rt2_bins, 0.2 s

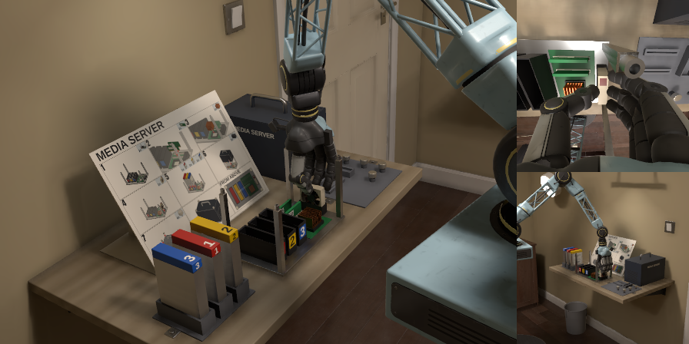R 673 -179 88, 0 -6 -100, 14 -99 6, 11, tips 0 -18 174, 30 17 178, 0 17 179, -30 18 178. Base. Camera -202 776 796, 66 -59 -46, -70 -71 -8

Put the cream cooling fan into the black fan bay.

0 128 128 128 128 128 128 121 128 77 140 128 185 126 128 174 135 128 186 123 128 128 128
